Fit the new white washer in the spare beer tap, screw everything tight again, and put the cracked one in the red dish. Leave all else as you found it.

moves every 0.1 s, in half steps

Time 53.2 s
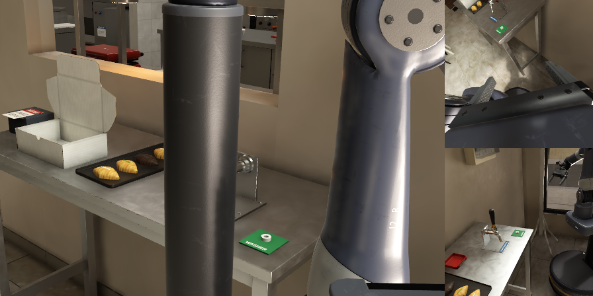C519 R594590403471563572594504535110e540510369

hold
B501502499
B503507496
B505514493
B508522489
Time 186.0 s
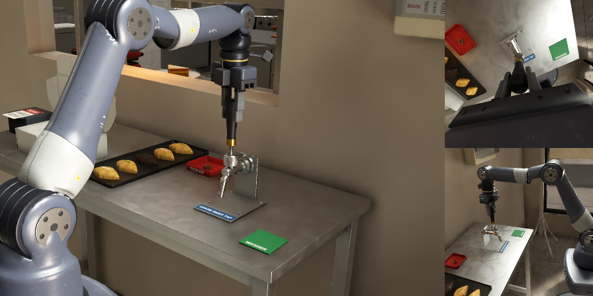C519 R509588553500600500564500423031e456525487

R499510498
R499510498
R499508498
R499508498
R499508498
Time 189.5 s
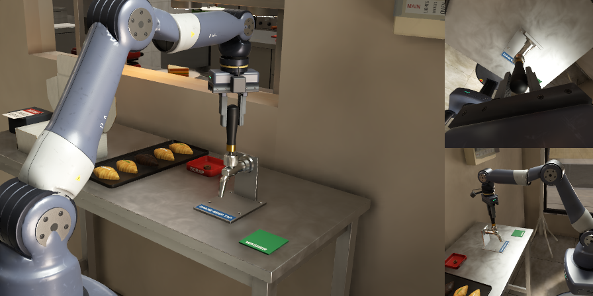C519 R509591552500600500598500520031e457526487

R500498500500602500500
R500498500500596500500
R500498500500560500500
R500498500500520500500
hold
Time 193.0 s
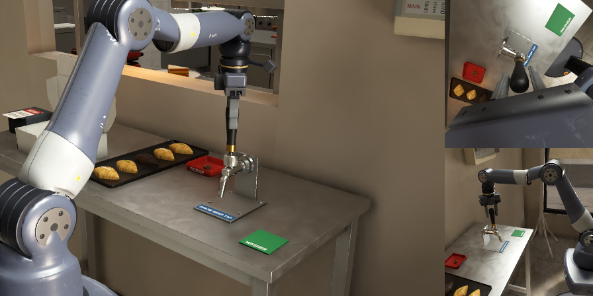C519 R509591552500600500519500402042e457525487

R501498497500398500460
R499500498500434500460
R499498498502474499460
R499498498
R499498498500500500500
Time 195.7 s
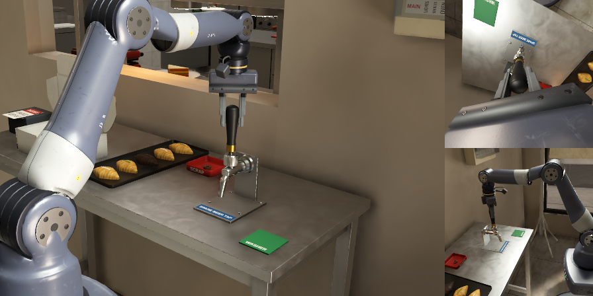C519 R509591552501600500401501510031e456525486

R498498501501604502500
R498498501501604502500
R498498501502604504500
R498498501502604504500
R498498501501604502500
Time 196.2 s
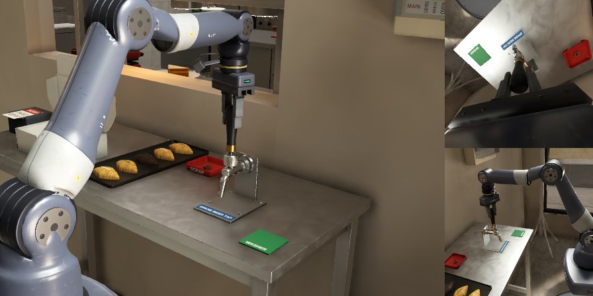C519 R509591552501600499453502588031e456525487

R498498501503602501500
R498498501503604501500
R498498501503604501500
R498498501503604501500
R500498500503604501500
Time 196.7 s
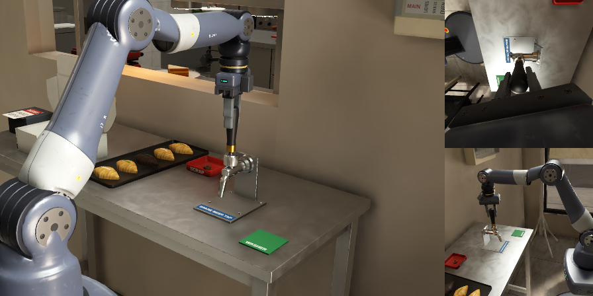C519 R509592552500600499547501588031e457526487

R499498498503604501500
R499498498502602499500
R499498498502604499500
R499498498502604499500
R499498498500602500500
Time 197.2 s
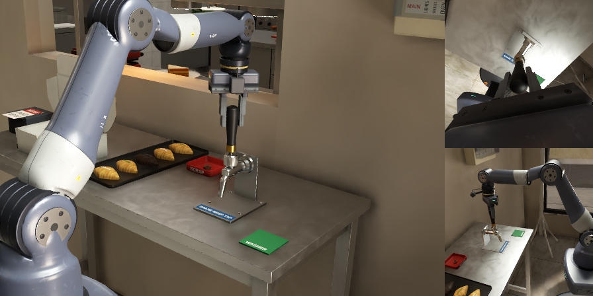C519 R509592552499600500599501510031e457526487

R499498498500602500500
R497498499500596500500
R497498499500560500500
hold
R497498499500502500500
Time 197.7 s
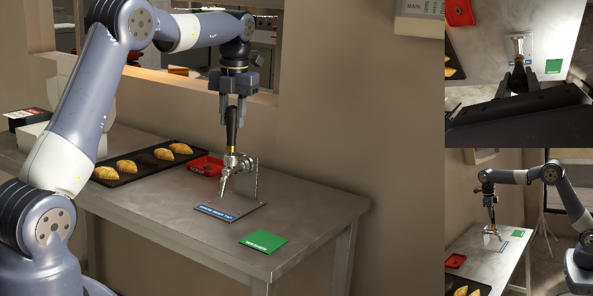C519 R509592552500600500590500456031e457525487

R496498497500500500500
hold
R497498499500498500511
hold
R498498496500488500500
R500498496500450500500
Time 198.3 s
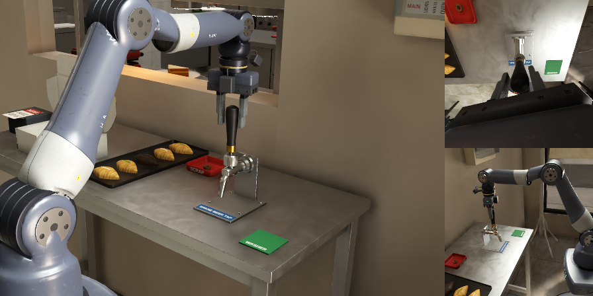C519 R508591552500600500593500464042e456525487

R501498497500412500500
R499500498502394499500
R499500498502390499500
R501498497500390500500
R501498497499390498500
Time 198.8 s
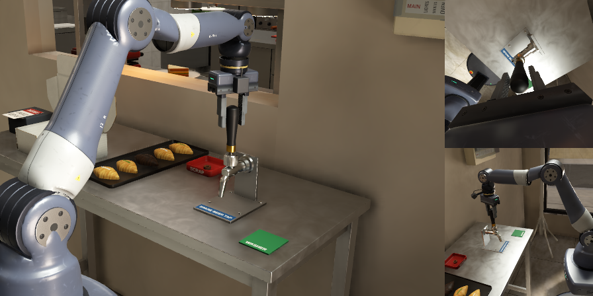C519 R509592552500600499581501559042e457525487

R499498498502390499500
R499498498502390499500
R501500497500392500500
R499498498500390500500
R499498498500390500500
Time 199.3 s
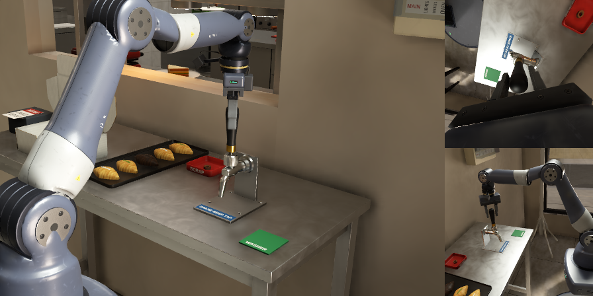C519 R509591552500600500490500599042e457525487

R499498498500390500500
R499500498500390500500
R499500498502392499500
R499498498502392499500
R499498498501390497500
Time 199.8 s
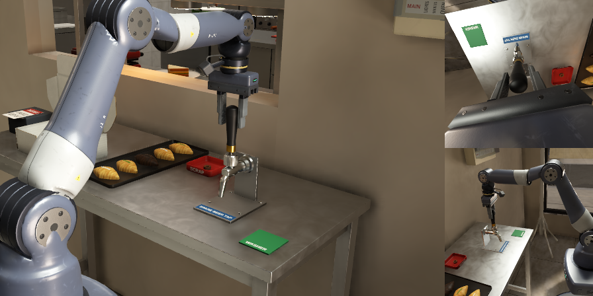C519 R509591552500600500409500542042e456525486

R501498497499388498500
R501498497500390500500
R499500498500392500500
R499500498500390500500
R499498498500390500500
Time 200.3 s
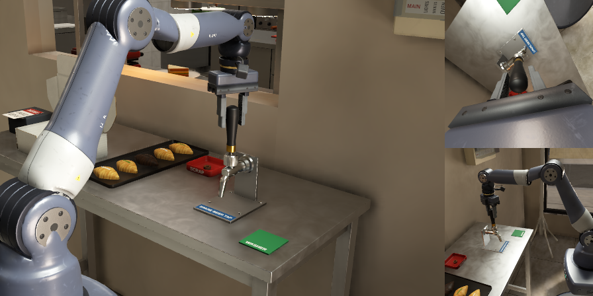C519 R509592552500600500418500443042e456525487

R499498498502390499500
R499498498502390499500
R499498498502390499500
R501498497500392500500
R501498497499390498500
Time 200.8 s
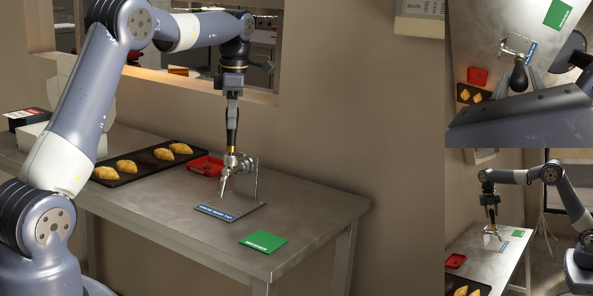C519 R509591552499600500508500400042e457525487

R499500498501390497500
R499500498502398499460
R499498498500434500460
R499498498500476500462
R499498498500494500500
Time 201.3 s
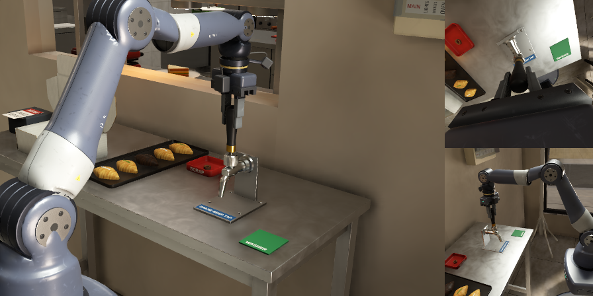C519 R509592552500600500564500423031e456525487

hold
hold
R499498498500544500500
R500498500500588500500
R500498500500602500500
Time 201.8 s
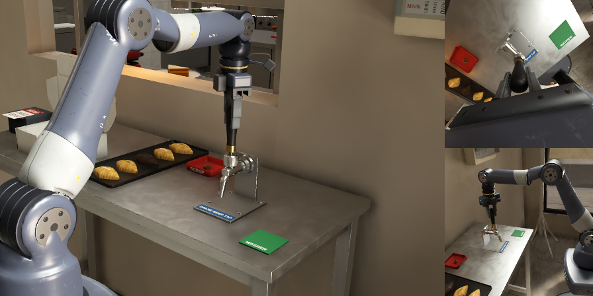C519 R509592552500600500527500404031e457525487

R499498498500602500500
R499498498501604502500
R499498498501604502500
R499498498500602500500
R499498498500602500500
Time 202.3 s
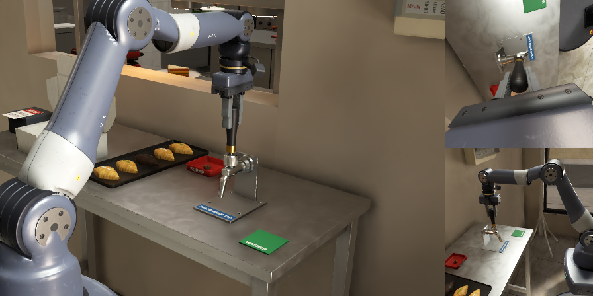C519 R509592552500600500435500424031e456525486

R499498498501604502500
R499498498501602502500
R499498498500604500500
R499498498500602500500
R499498498501602502500
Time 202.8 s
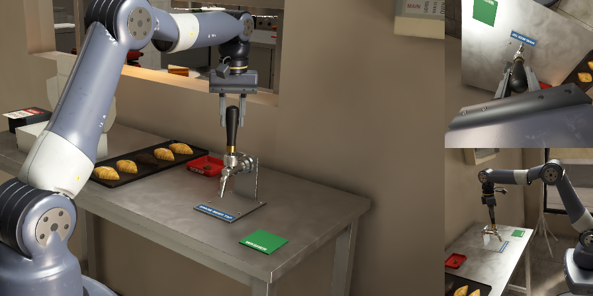C519 R509592552501600500401501511031e456525486

R497498499501602502500
R497498499501602502500
R497498499501604502500
R497498499501604502500
R497498499501602502500
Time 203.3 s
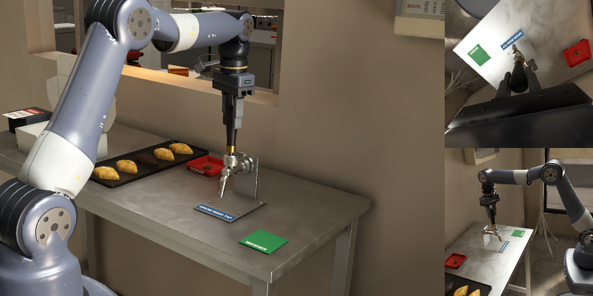C519 R509592552501600499453501588031e456525487

R497498499501602502500
R497498499501604502500
R497498499501604502500
R497498499503604501500
R497498499503602501500
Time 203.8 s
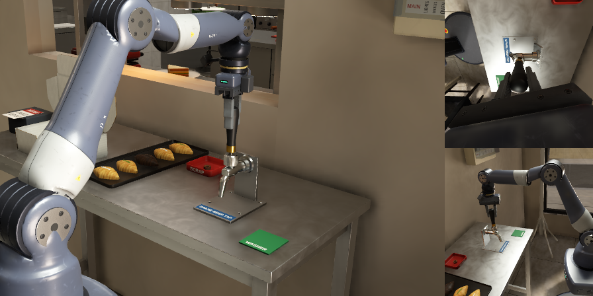C519 R509592552500600499547501588031e456525487

R498498501501604502500
R498498501503604501500
R497498499503604501500
R498498501500602500500
R497498499500602500500
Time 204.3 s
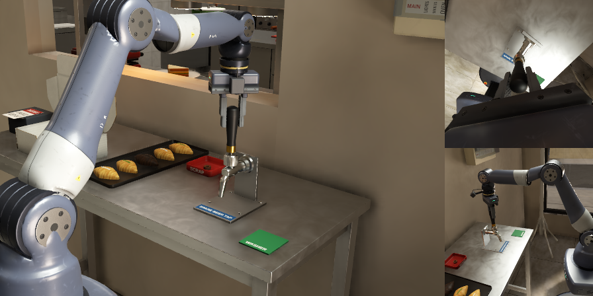C519 R509592552500600499599500511031e457526487

R497498499500604500500
R498498501500596500500
R497498499500558500500
R497498499500520500500
hold
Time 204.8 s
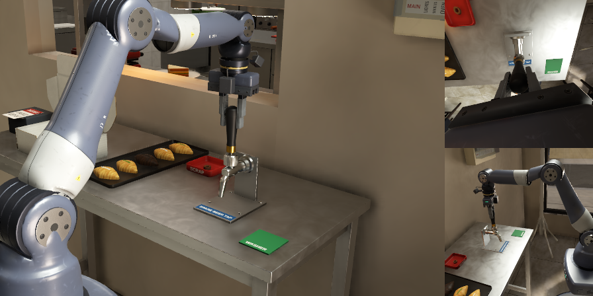C519 R509592552500600500590500456031e457525487

hold
R500498500500498500511
R500498500500488500500
R499498498500450500500
R498500496500412500500
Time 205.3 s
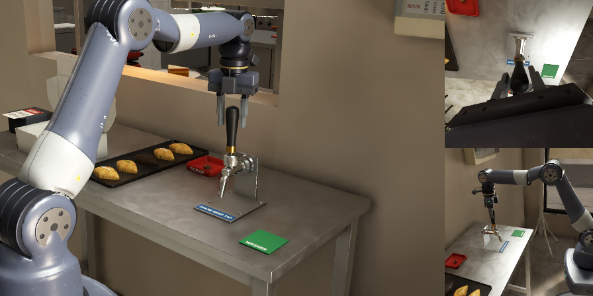C519 R509592552500600500598500480042e457526487

R498500496502394499500
R499498498502390499500
R501498497500390500500
R501498497500390500500
R499498498500390500500
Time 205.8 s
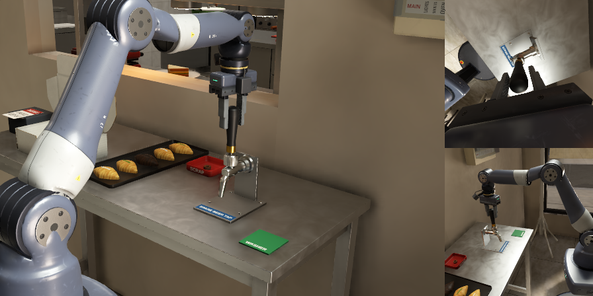C519 R509592552500600500567500574042e457525487

R499498498500390500500
R499500498500390500500
R501500497502390499500
R499498498502390499500
R499498498500390500500
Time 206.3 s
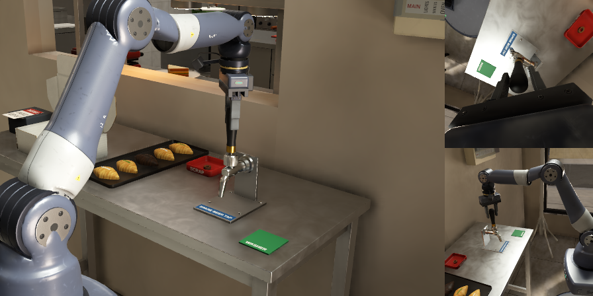C519 R509592552500600500470500595042e456525487

R499498498500392500500
R501500497500390500500
R501498497502390499500
R499498498502390499500
R499498498501390497500
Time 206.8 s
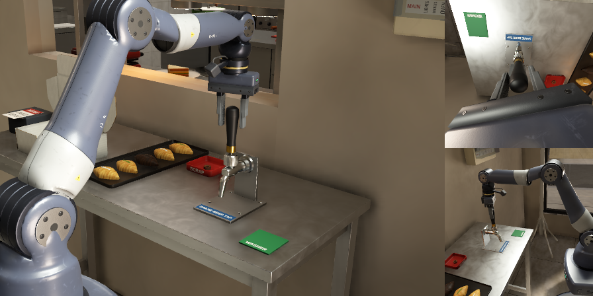C519 R509592552500600500402500522042e457525486

R499500498499390498500
R499498498500390500500
R499498498500390500500
R501498497502392499500
R499500498502390499500
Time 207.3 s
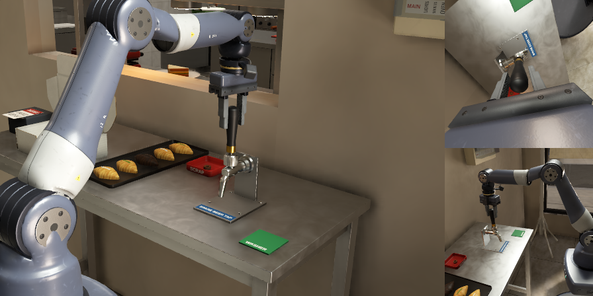C519 R509592552500600501432500427042e457525486

R499500498499390498500
R499498498499392498500
R499498498500390500500
R499498498502390499500
R499498498502390499500
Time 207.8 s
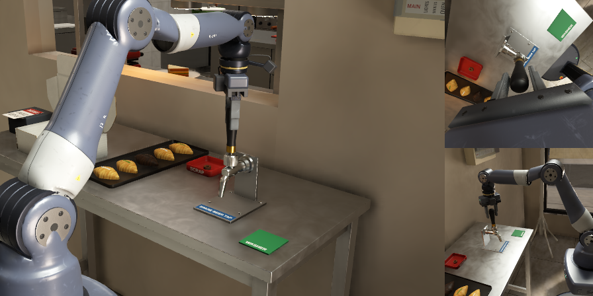C519 R509592552500600500528500404042e456525487

R501498497500398500460
R501500497500434500460
R499500498500474500461
hold
hold
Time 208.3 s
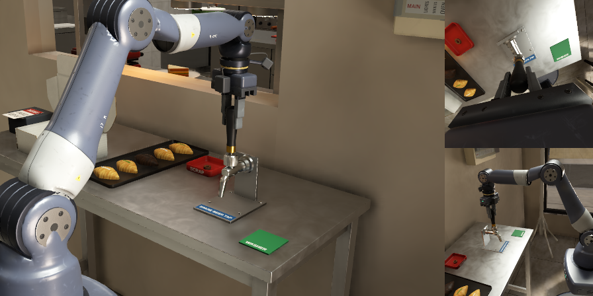C519 R509592552500600500564500423031e457526487

hold
hold
R499498498500544500500
R499498498500588500500
R499498498500602500500
R499498498500602500500
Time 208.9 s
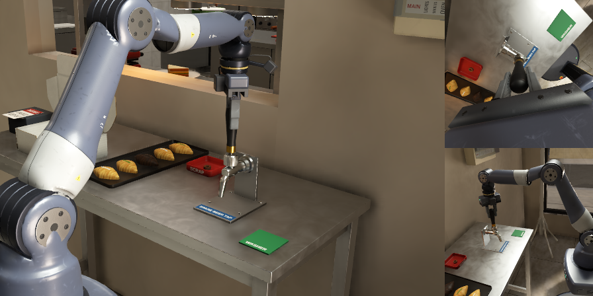C519 R509592552500600500508500400031e457525487

R497498499500604500500
R497498499500604500500
R497498499501602502500
R497498499501604502500
R497498499501604502500
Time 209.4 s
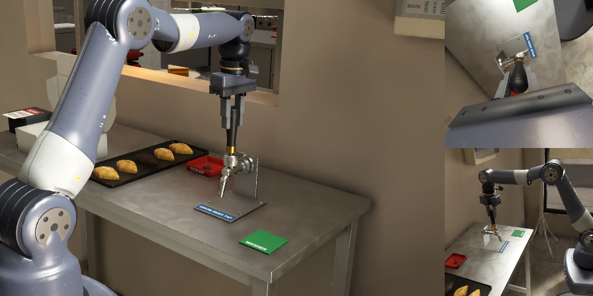C519 R509592552501600500422501438031e456525486

R497498499501602502500
R497498499499604503500
R497498499499602503500
R498498501501604502500
R498498501501602502500
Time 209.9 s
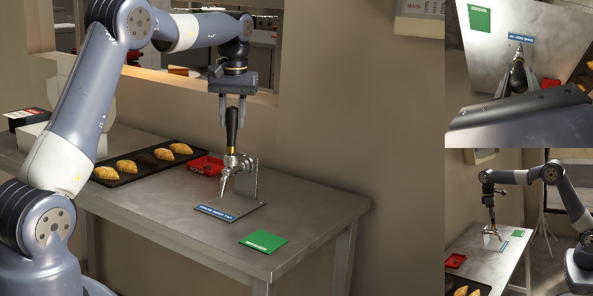C519 R509592552501600500405501530031e456525486

R500498500501604502500
R500498500501604502500
R500498500501604502500
R500498500501602502500
R500498500501602502500
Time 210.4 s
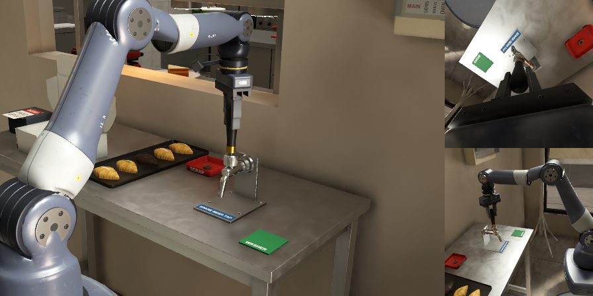C519 R509592552501600499471501596031e456525487

R500498500503604501500
R500498500503604501500
R500498500503604501500
R500498500503604501500
R500498500503604501500
